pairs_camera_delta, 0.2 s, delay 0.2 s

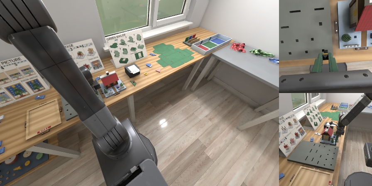R -331 8 744, -8 50 86, 84 -44 33, 15. Base. Camera 706, 0 -60 -80

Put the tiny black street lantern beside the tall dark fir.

position x=+50 y=-72 z=+11 rotation rx=+0.0 ry=+0.0 rz=+0.1 grip=-10 | base forward=+0 left=+0 turn_left=+0.0
